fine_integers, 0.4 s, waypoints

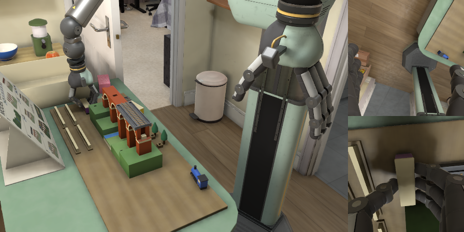R 373 -592 47, -6 2 -100, -94 35 6, 18, tips 0 -18 144, 23 18 146, 0 18 146, -23 18 146. L 563 253 444, 0 0 -100, 0 -100 0, 126, tips 0 76 145, 23 -74 147, 0 -74 147, -23 -74 147. Base. Camera 1055 432 729, -66 -54 -53, -65 76 2
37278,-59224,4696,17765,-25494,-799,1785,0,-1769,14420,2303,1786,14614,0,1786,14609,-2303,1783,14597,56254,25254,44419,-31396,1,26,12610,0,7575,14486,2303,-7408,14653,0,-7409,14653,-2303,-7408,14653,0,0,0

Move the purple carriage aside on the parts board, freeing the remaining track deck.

37264,-59236,4650,17764,-25496,-802,2881,0,-2500,14436,2303,2449,14628,0,2448,14624,-2303,2446,14611,56233,25246,44427,-31410,4,28,12610,0,7575,14485,2303,-7409,14653,0,-7409,14653,-2303,-7409,14653,19,-11,0
